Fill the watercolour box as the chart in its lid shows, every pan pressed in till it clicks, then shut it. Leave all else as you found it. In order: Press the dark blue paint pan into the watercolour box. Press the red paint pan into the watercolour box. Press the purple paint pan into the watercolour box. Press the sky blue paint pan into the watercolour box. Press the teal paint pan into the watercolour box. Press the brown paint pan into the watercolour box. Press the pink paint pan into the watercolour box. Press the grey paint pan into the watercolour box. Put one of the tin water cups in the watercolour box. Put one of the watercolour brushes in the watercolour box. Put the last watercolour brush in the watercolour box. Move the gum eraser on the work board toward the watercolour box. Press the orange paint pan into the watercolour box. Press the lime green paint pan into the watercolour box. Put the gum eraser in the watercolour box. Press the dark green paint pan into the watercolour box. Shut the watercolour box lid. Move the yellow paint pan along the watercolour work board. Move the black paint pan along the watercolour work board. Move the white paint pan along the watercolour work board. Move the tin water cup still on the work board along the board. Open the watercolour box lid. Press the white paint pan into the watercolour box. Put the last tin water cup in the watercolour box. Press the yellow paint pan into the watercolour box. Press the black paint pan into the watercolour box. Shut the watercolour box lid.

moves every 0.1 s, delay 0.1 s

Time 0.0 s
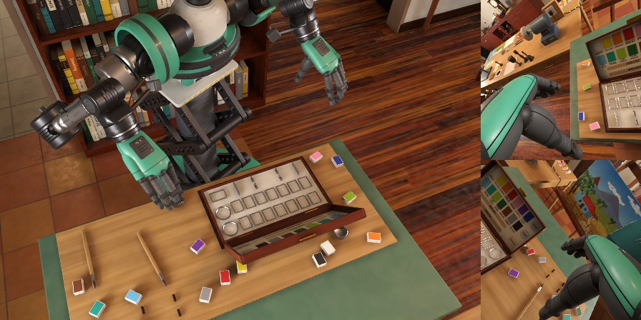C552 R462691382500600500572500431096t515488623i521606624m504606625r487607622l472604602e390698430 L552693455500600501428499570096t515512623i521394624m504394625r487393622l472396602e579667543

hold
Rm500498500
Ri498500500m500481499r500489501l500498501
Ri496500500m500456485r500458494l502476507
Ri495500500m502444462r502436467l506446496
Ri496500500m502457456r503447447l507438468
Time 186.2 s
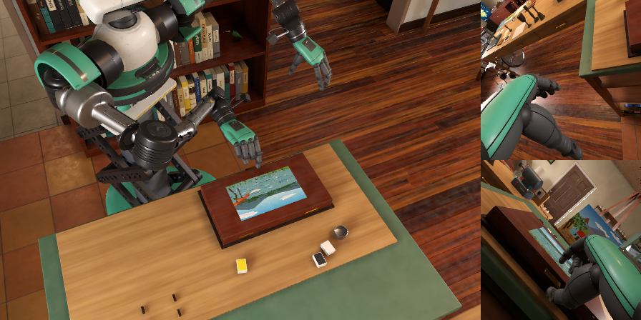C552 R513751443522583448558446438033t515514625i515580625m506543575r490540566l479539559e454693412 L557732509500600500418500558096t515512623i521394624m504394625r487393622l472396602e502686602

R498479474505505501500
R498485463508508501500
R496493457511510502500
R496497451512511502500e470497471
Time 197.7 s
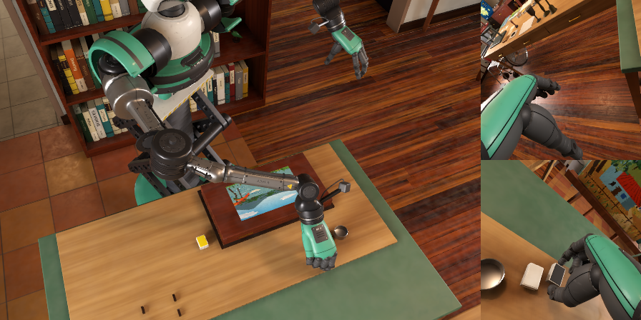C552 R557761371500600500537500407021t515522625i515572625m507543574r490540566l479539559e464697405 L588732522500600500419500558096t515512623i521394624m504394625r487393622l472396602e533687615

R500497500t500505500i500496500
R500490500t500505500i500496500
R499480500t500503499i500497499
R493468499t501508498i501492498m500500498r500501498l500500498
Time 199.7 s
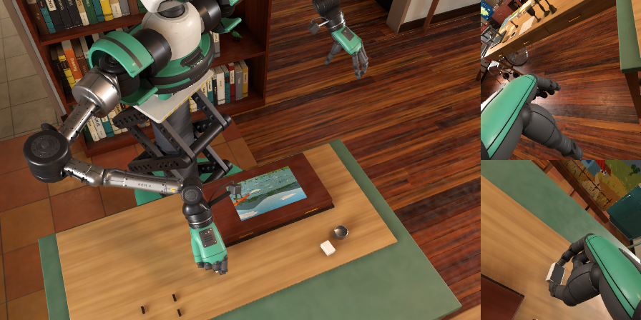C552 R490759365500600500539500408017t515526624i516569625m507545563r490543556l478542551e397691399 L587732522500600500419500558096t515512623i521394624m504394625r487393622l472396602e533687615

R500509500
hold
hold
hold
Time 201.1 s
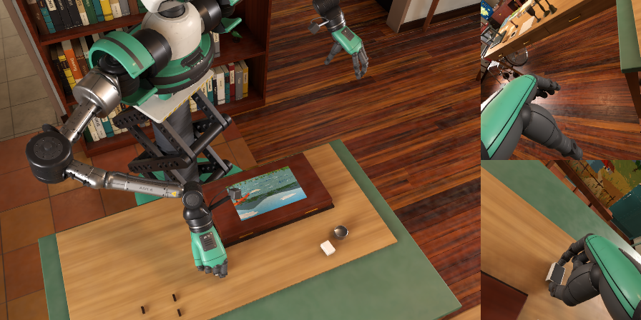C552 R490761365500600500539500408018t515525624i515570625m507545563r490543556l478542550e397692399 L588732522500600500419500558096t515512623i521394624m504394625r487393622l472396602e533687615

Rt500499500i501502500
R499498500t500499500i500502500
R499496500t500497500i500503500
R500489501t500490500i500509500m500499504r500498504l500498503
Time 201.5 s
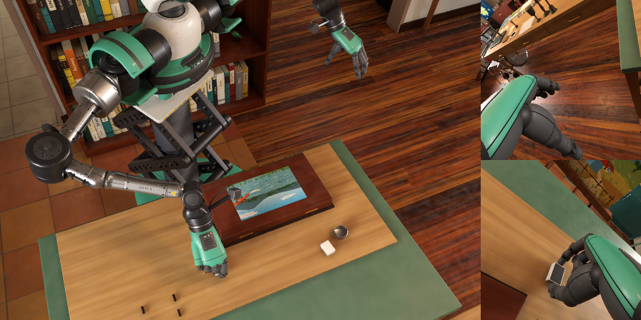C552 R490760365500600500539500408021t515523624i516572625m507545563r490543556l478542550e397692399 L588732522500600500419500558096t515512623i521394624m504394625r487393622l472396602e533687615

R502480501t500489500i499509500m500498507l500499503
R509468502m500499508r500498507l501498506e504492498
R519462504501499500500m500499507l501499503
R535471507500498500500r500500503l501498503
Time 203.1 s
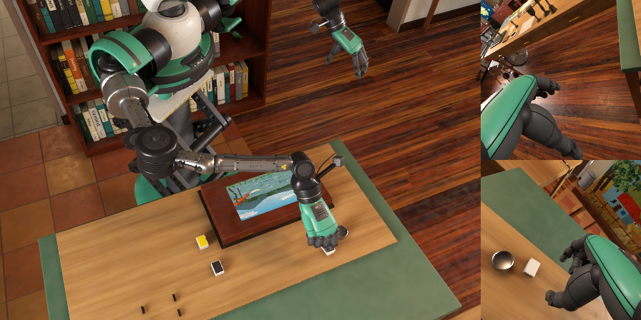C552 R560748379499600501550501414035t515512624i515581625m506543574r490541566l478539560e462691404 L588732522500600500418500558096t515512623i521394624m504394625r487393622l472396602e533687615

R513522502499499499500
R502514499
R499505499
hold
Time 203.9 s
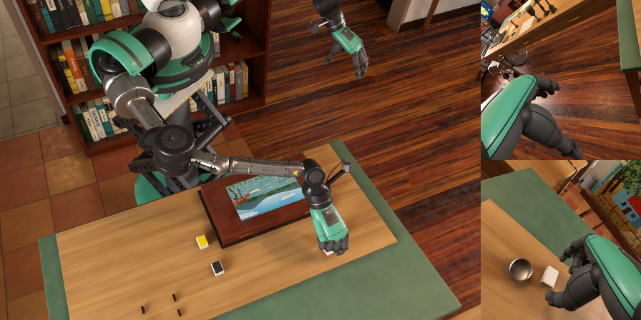C552 R564756380500600500551500414032t515514624i515579625m506543574r490541566l478539560e466695406 L588732522500600500419500558096t515512623i521394624m504394625r487393622l472396602e533687615

R499513500t500504500i500495500
R500510500t500504500i500495500
R500508500i500495500
Rt500504500i500496500
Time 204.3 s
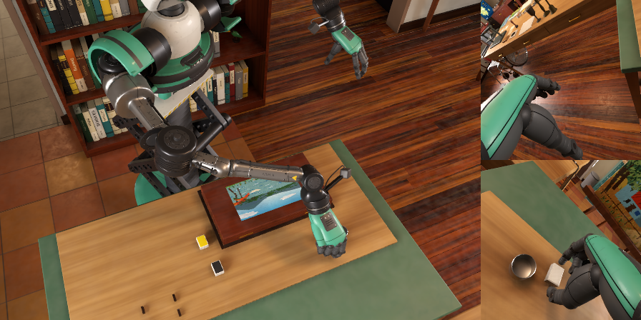C552 R564761379500600500551500414025t515519624i515573625m506543574r490541566l478539560e466696407 L588732522500600500419500558096t515512623i521394624m504394625r487393622l472396602e533686615

Rt500504500i500496500
Ri500496500
R499497500t500504500i500496500
R499489500t500504500i500495500
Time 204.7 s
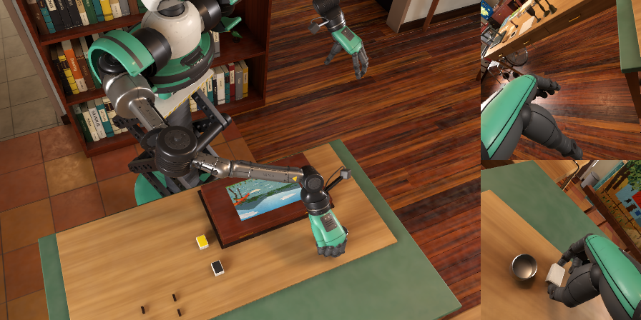C552 R563761379500600500551500414019t515522624i515570625m506543574r490541566l478539560e466696407 L588732522500600500419500558096t515512623i521394624m504394625r487393622l472396602e533686615

R501479502500501500500t499500500i500499500
R503467509t500505499i500494499m500500499r500500499l501500499
R506462520500501500500t501510498i501489497m500500497r500500497l501500497
R511472535500503500500t502514497i502486496
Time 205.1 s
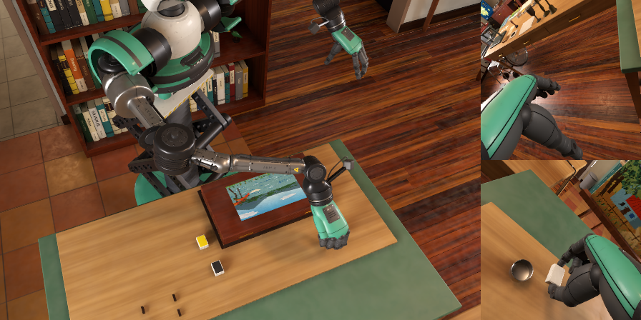C552 R565749383500600500550500413018t515523624i515568625m506543573r490541565l479539559e466691406 L588732522500600500419500558096t515512623i521394624m504394625r487393622l472396602e533686615

R516487548500504500500m500500497r500500497e520491514
R519497554500504500500t501515497i502486497m500500497r500500497l501500497e525495519
R519499554500504501500m500500497e526498523
R518501554500505501500m500500497r500500497e527501527
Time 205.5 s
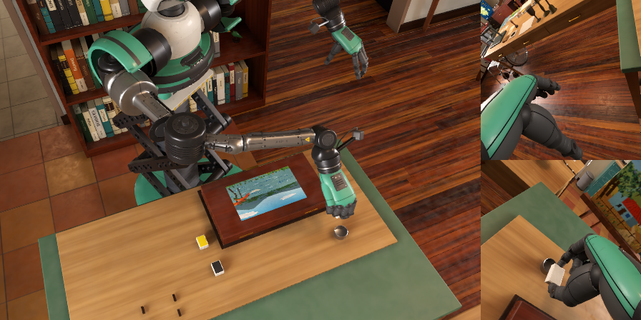C552 R572746404500600500545500411017t515524624i516567625m506543569r490541561l479539555e475689414 L588732522500600500419500558096t515512623i521394624m504394625r487393622l472396602e533687615

R517504553500505500500m500500497r500500497l500500498e526503529
R514518547500503500500e523509528
R511530537500502500500m500500497r500501497l500501498
R507533521
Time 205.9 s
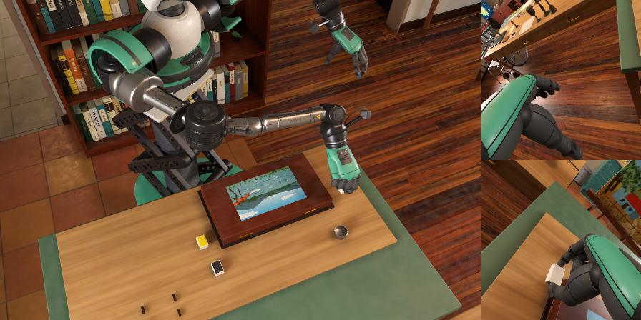C552 R578753424500600500540500408017t515524624i515567626m506543566r491541558l479539553e485693425 L588732522500600500419500558096t515512623i521394624m504394625r487393622l472396602e533686615

R503527508
R500517501m500501498r499501499l500501499
R499509500
hold
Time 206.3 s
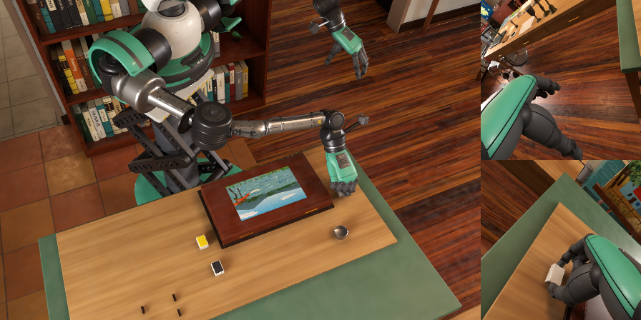C552 R579761426500600500539500408017t515524624i515567626m506544564r490542557l479541552e486697428 L588732522500600500419500558096t515512623i521394624m504394625r487393622l472396602e533686615

Rm500501499r500501499l500501499
hold
hold
Rt501507498i501493498
Rt500501500i500500501m500499500l500499501
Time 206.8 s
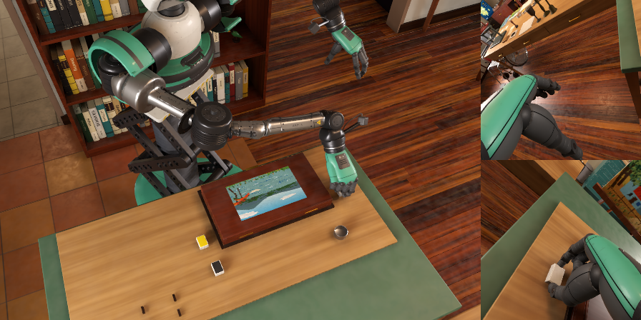C552 R579761426500600500540500408018t515524624i515567626m506545563r490543556l478542551e486697428 L588732522500600500419500558096t515512623i521394624m504394625r487393622l472396602e533686615

R500498500t500499500i500501500r500499501
Rt500498500i500502500
R500498500t500498500i500502499
R500497499t500497500i500502500
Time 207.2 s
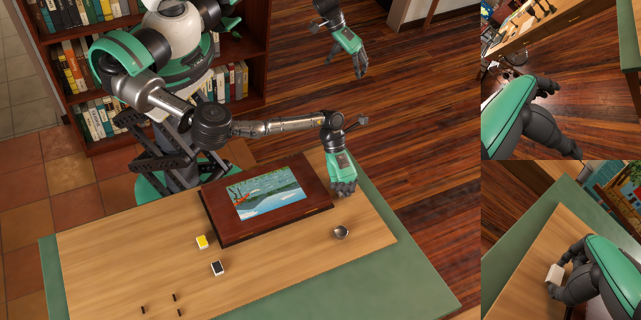C552 R579761426500600500540500408020t515522624i515570626m506544563r490542557l478541552e486697428 L588732522500600500419500558096t515512623i521394624m504394625r487393622l472396602e533686615

R500490500t500493500i500509500m500499504r500499502l501500502
R499482499t500489500i500512500m500499506r500499506l500499503
R498471493t500492500m500500506
R497466484500501500500m500500506l501499505
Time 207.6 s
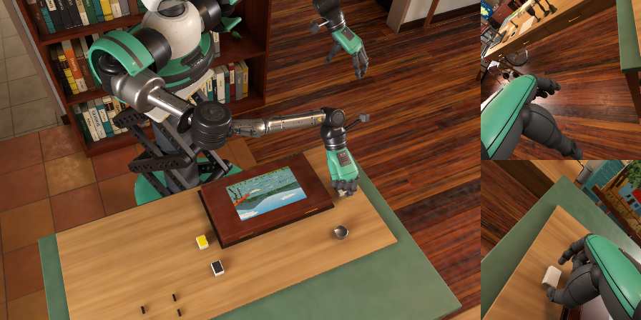C552 R578755425500600500540500408033t515513624i515580626m506543567r490540560l478540554e486694426 L588732522500600500419500558096t515512623i521394624m504394625r487393622l472396602e533686615

R495473469m500500506r500500502l501499504e491484486
R493487456r500500502l501500504
R492496449r500500502l500500502
R492501448r500500502
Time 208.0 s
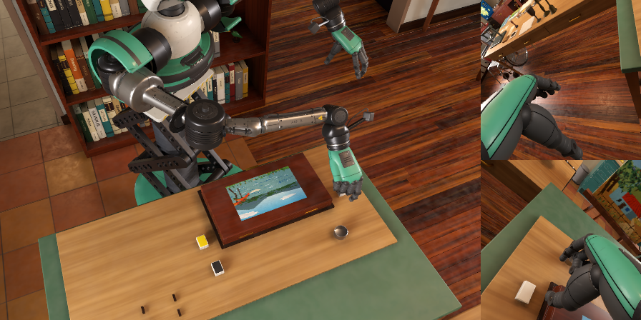C552 R576746411500600500539500408037t515511624i515583626m506543574r490540564l479539558e481690420 L588732522500600500419500558096t515512623i521394624m504394625r487393622l472396602e533686615

R492507450r500500502l500500501
R493513456
R495517472
R497517487
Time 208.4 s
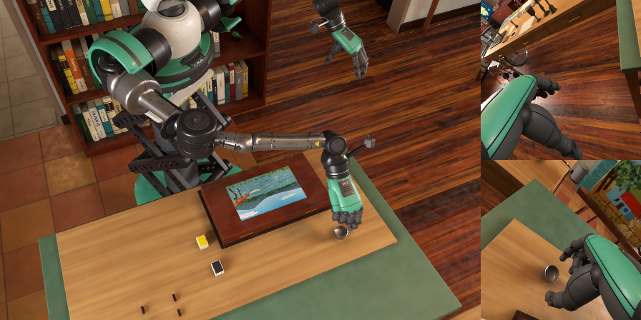C552 R574750392500600500539500408037t515511624i515583626m506543574r490540566l479539560e478693417 L588732522500600500419500558096t515512623i521394624m504394625r487393622l472396602e533686615

R499512497
R500504499
hold
hold
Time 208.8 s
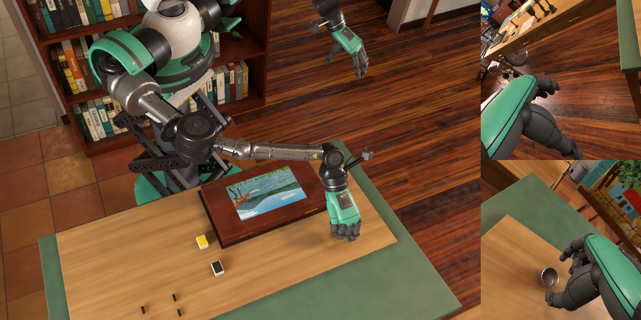C552 R573754390500600500539500408037t515511624i515583626m506543574r490540566l479539560e478695417 L588732522500600500419500558096t515512623i521394624m504394625r487393622l472396602e533686615

R500504501t500503500i500498500
R500509502t500505500i500495500e501501501
R500513502e502502502
R500512502t500504500i500495500
R500509501t500504500i500495500
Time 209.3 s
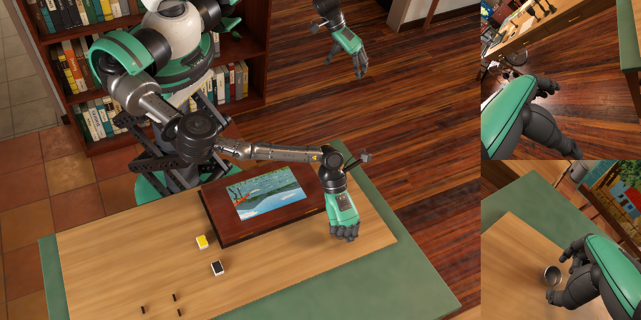C552 R573758390500600500539500408031t515515624i515578626m506543574r490540566l479539560e478696417 L588732522500600500419500558096t515512623i521394624m504394625r487393622l472396602e533687615

R499507500i500495500
Rt500504500i500495500
Rt500504500i500494500
Rt500504500i500494500
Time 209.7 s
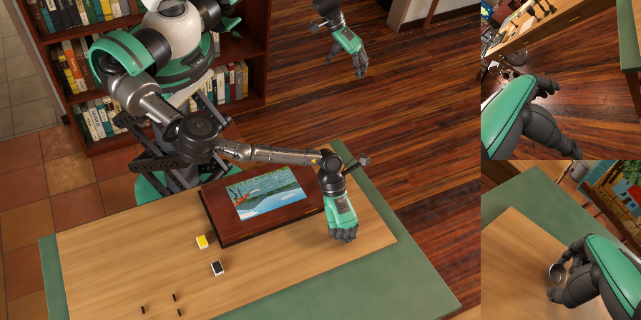C552 R573761391500600500539500408024t515519624i515573626m506543574r490540566l479539560e479697418 L588732522500600500419500558096t515512623i521394624m504394625r487393622l472396602e533687615

R500498500t500504500i500494500
R500491500t500501500i500497500
R500482501t500505499i500495499r500500499l500500499
R500470506t501510498i501490497m500500497r500500497l500500497
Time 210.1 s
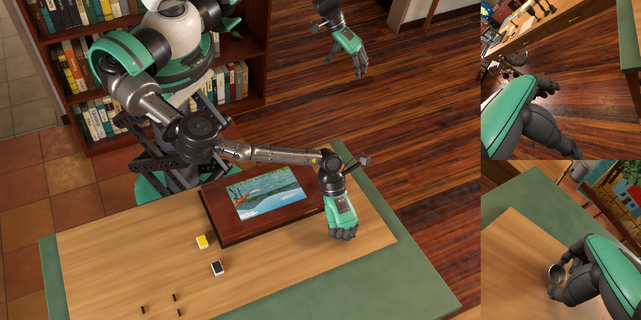C552 R573758391500600500539500408020t515521625i515569626m506543574r490540566l479539560e478695417 L588732522500600500419500558096t515512623i521394624m504394625r487393622l472396602e533687615

R499464515t501513497i502487496l501500497
R499470529t501513497m500500497r500500497
R499485543t501514497i502487497m500500497r500500497l501501498e502489501
R499495551m500500497l501500498
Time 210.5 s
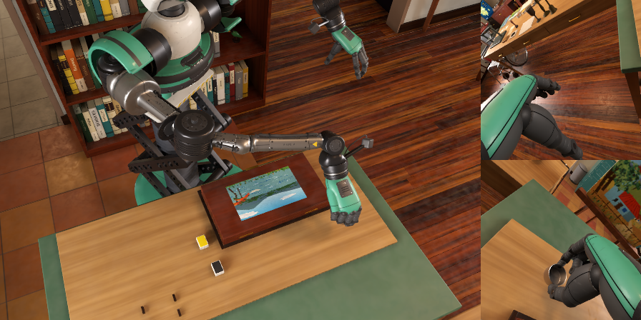C552 R573746399501600500539500408018t515522624i516567625m506543571r490540563l479539557e477690416 L587732522500600500419500558096t515512623i521394624m504394625r487393622l472396602e533687615

R499499552m500500497r500500497l500500498
R499500552i501487496m500500497r500500497l500500498
R498500552
R498502552m500500497r500501497l500501498
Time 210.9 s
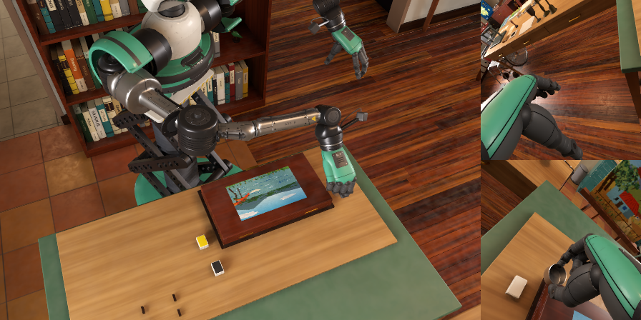C552 R572746421501600500539499408018t515522624i516567625m506543567r490540559l479540554e481690419 L588732522500600500419500558096t515512623i521394624m504394625r487393622l472396602e533687615

R498507550e513501517
R499520541e512506517
R499530531m500501498r499501499l500501498
R499531517
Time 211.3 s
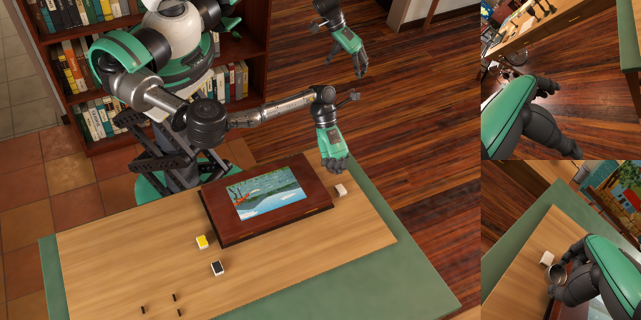C552 R572751440500600500539500408018t515522624i515567625m506543565r490541557l479541552e486693426 L588732522500600500419500558096t515512623i521394624m504394625r487393622l472396602e533686615

R500523506
R500515501m500501499r500501499
R499508500500499500500
R499503500
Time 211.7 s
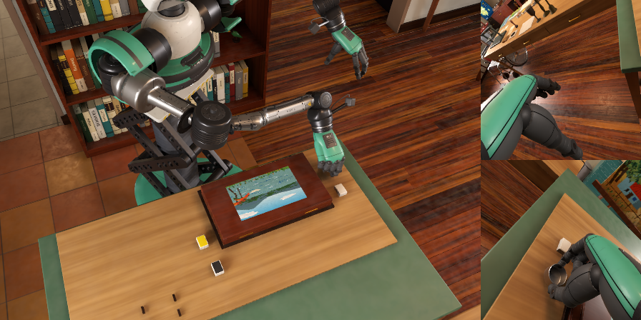C552 R571760443500600500539500408019t515522624i515567625m506545563r490542556l478541551e486697428 L588732522500600500419500558096t515512623i521394624m504394625r487393622l472396602e533686615

hold
hold
Rt501511498i501490498
R500499499t500504499i500497499
R500498500t500499500i500501500
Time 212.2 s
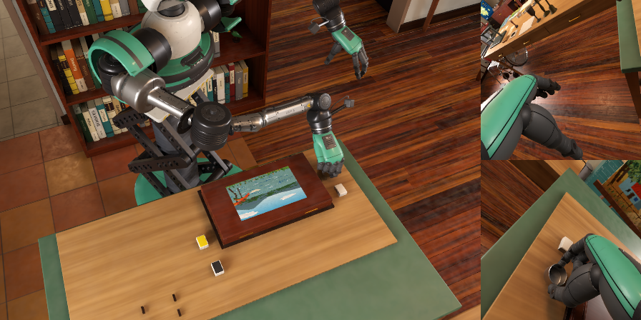C552 R571761443500600500539500408019t515522624i515568625m506545562r490542556l478541551e486697427 L588732522500600500419500558096t515512623i521394624m504394625r487393622l472396602e533686615

R500497500t500498500i500501500
Rt500498500i500501500
R500497500t500498500i500502500
R500489500t500496500i500506500m500499502r500499501l500499501
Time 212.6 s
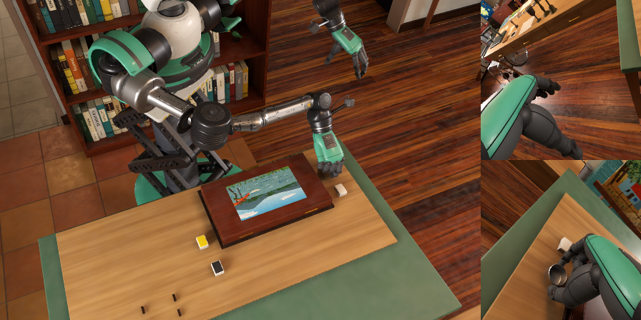C552 R571760443500600500539500408022t515520624i515569625m506545562r490542556l478541551e486696427 L588732522500600500419500558096t515512623i521394624m504394625r487393622l472396602e533686615

R498478500m500499506r500497503l501497503
R488468500499499500500t500498500i500505500r500498506l500498505e493482487
R475465500498497499500m500500506e486478478
R460476500496494499500m500500506l500500503
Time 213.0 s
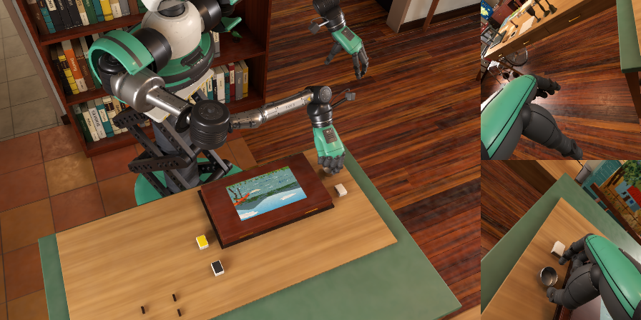C552 R568750443500600499540499409028t515517624i515576625m506544568r490540560l478539554e483690422 L588732522500600500419500558096t515512623i521394624m504394625r487393622l472396602e533687615

R448489500494492499500r500500502l500501503
R442498499494491499500m500500504r500500502
R441499499494492499500r500500502l501500502e466493471
R441500500495492500500r500500502e466493475
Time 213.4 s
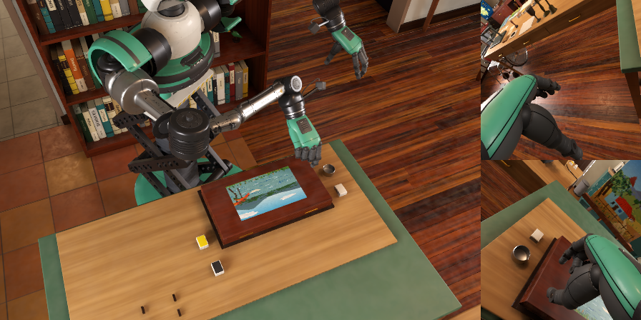C552 R547745442504600491550490414028t515517624i515576625m506544574r490540563l478540558e469686408 L588732522500600500419500558096t515512623i521394624m504394625r487393622l472396602e533687615

R441501501495492500500r500500502l501500501e466495478
R442502500494491500500r500500502l500500501e466496481
R446504500494491499500e468498484
R459508500496494500500e477500489
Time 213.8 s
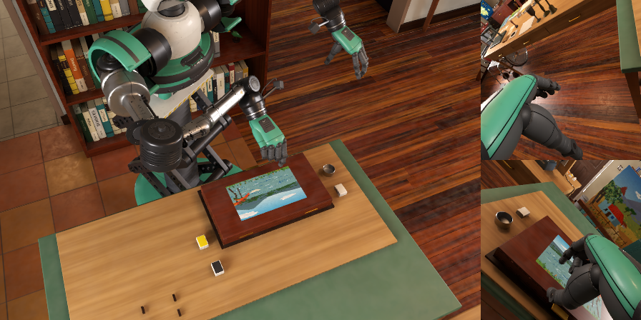C552 R523746442508598483560482422028t515517624i515576625m506544574r490540566l479539559e455685400 L588732522500600500419500558096t515512623i521394624m504394625r487393622l472396602e533686615

R473511500498497501500
R487508500499499501500
hold
hold
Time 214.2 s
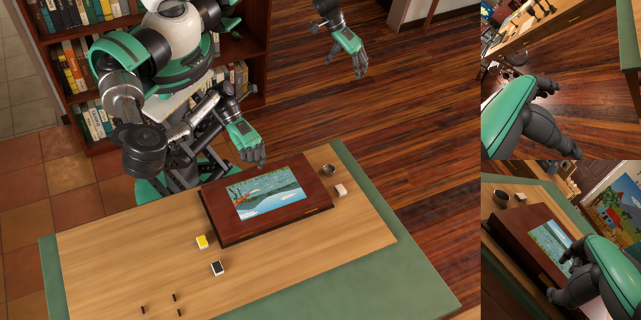C552 R513749442509598481564480426028t515517624i515576625m506544574r490540566l478539559e451686398 L588732522500600500419500558096t515512623i521394624m504394625r487393622l472396602e533687615

hold
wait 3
R500501500
hold
hold
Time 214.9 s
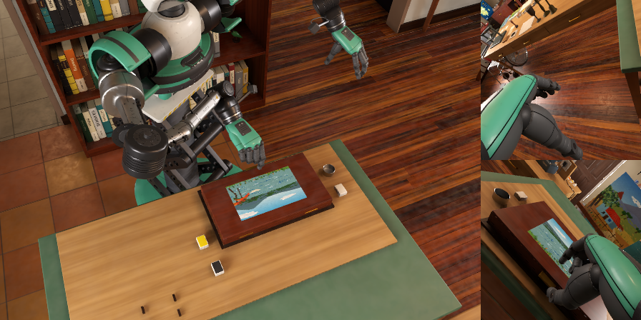C552 R513749442508598481564480425028t515517624i515576625m506544574r490540566l478539559e451686398 L588732522500600500419500558096t515512623i521394624m504394625r487393622l472396602e533687615

hold
R499505502494500497500t501503500i501497500
R498510504488500495500t501508499i501493499m500500498r500500498l501500499
R498513505485500494500t500503500i500498500m500499500r500501500l501500500
R499513503484500493500t500499500i500502500r500500501e530509516
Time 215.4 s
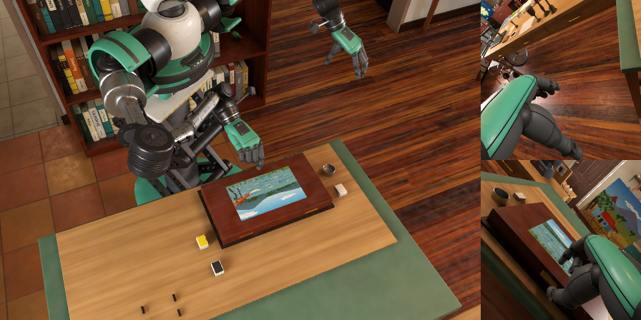C552 R513752442513595470562469428022t515521624i516572625m506544573r490540565l479539559e459689402 L587732522500600500419500558096t515512623i521394624m504394625r487393622l472396602e533687615

R501510501485500493500m500500501r500500501l500500501e533494520
R502506497487500495500e535476525
R503502492492500497500e522474518
R504501491
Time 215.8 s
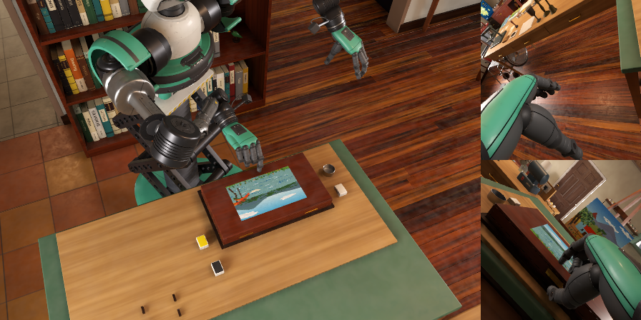C552 R514755441521585452559450437026t515519624i515575625m506544574r490540566l479539560e471683410 L588732522500600500419500558096t515512623i521394624m504394625r487393622l472396602e533687615

R503500493
R501499494
R501496496501500500500
R501492498502500501500
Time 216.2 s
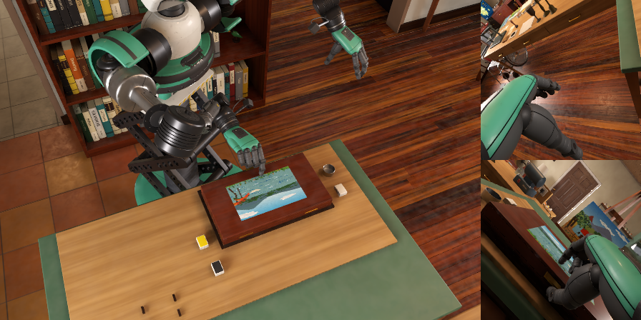C552 R515755438521585452559450437029t516516624i515576625m506544574r490540566l479539560e469681409 L588732522500600500419500558096t515512623i521394624m504394625r487393622l472396602e533687615

R501487498503500502500
R501483497505500502500t499504500
R502477494507500503500t499504500
R503471490509500504500t498505500e467476485
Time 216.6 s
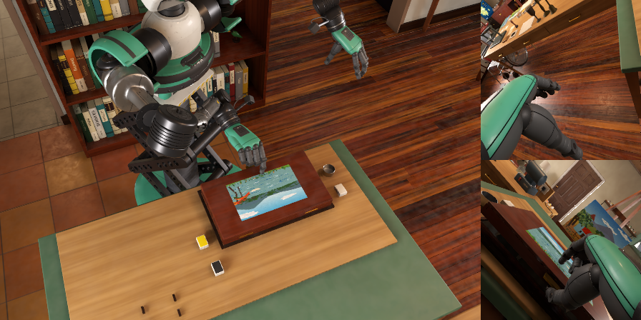C552 R515750437519588456560455434029t516516624i515576625m506544574r490540566l479539560e463676405 L588732522500600500419500558096t515512623i521394624m504394625r487393622l472396602e533687615

R505467486512500505500e459476484
R507464482514500506500t498505500e451480484
R509462476515500506500e448484486
R511462471516500506500
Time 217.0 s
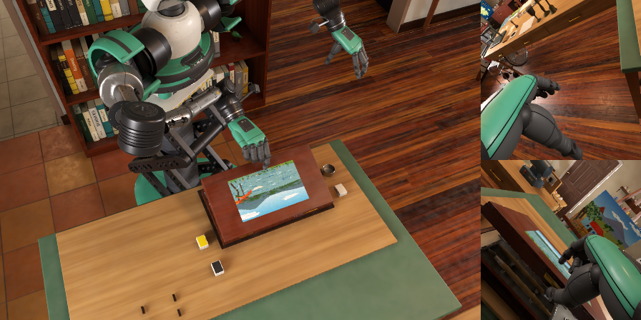C552 R518736432511595472563471428027t515518625i515576625m506544574r490540566l479539560e444667399 L588732522500600500419500558096t515512623i521394624m504394625r487393622l472396602e533686615

R513465467517500507500t499504499
R515467464516500507500
R516471461515500506500
R516475461514500505500t500501500
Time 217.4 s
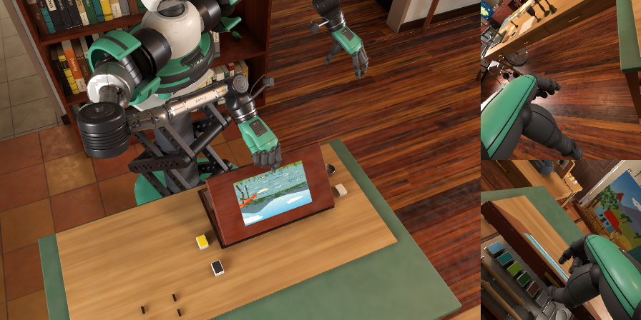C552 R523722419502600495564495423024t514520624i515576625m506544574r490540566l479539560e431667397 L588732522500600500419500558096t515512623i521394624m504394625r487393622l472396602e533686615

R515481463510500504500
R513486468506500502500e501497501
R510490475503500501500t500499500
R507493482502500501500
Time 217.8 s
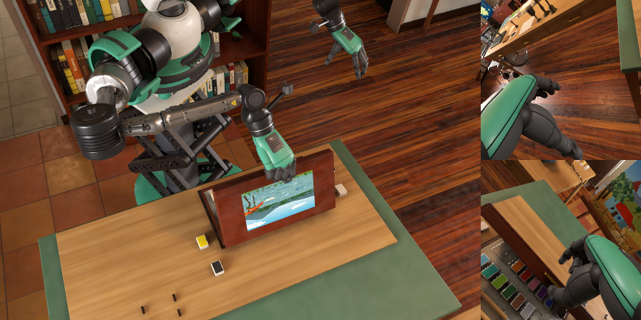C552 R529715405497600509564509424025t514520624i515576625m506544574r490540566l479539560e431666397 L588732522500600500419500558096t515512623i521394624m504394625r487393622l472396602e533687615

R502498495
R498503505
R497507507t501499500
R498511503
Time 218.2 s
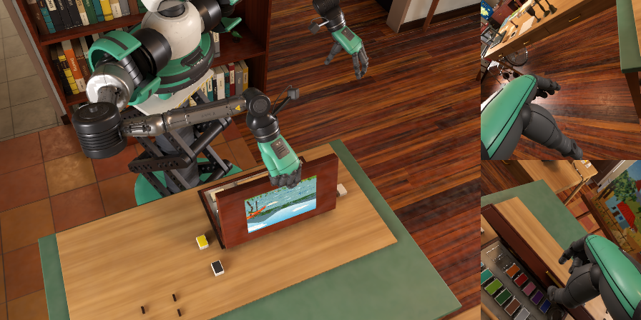C552 R530715403496599510564510424026t514519624i515576625m506544574r490540566l479539560e432667397 L588732522500600500419500558096t515512623i521394624m504394625r487393622l472396602e533687615

R501510497
R504507491
R506502486
R507498482
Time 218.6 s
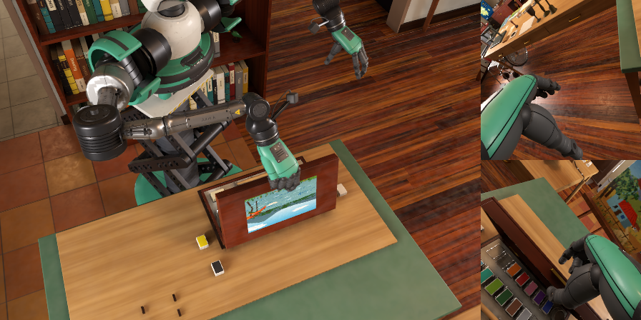C552 R530718401496599510564510424027t515518624i515576625m506544574r490540566l479539560e433668397 L588732522500600500419500558096t515512623i521394624m504394625r487393622l472396602e533687615

R510498475499500499500
R513501469498500499500
R514507465497500499500e508501501
R514512466496500498500
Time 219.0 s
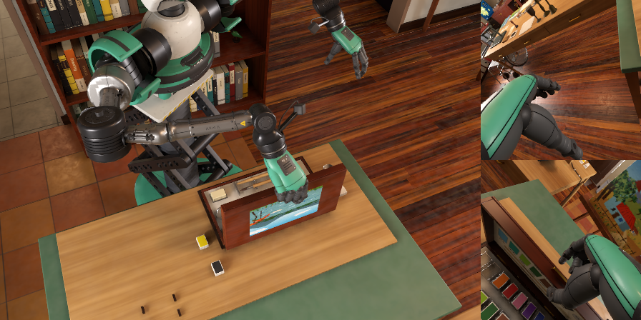C552 R535718390496600508564509424027t515518624i515576625m506544574r490540566l479539560e436669397 L587732522500600500419500558096t515512623i521394624m504394625r487393622l472396602e533687615

R513517468495500497500
R512520472495500498500
R510519476496500498500
R508517480497500498500
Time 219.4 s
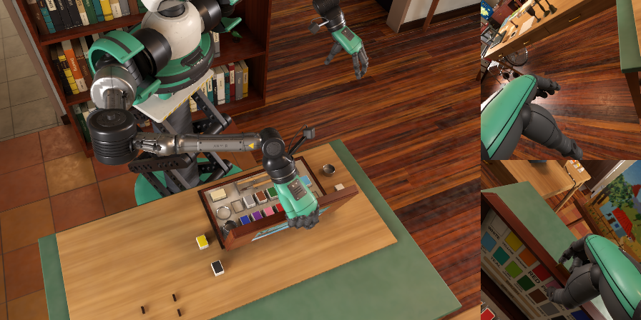C552 R541725377498600502565503424027t515518624i515576625m506544574r490540566l479539560e440672397 L588732522500600500419500558096t515512623i521394624m504394625r487393622l472396602e533687615

R507512483
R506505485
R504497490499500499500
R502490496m499499500
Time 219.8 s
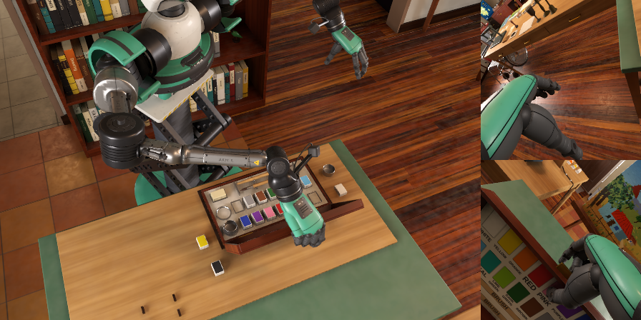C552 R544729370500600501565501424027t516517624i515576625m506544574r490540566l479539560e442674397 L588732522500600500419500558096t515512623i521394624m504394625r487393622l472396602e533687615

R500482500
R499476501
R498474504e498487503
R497477507m501500500e498488502
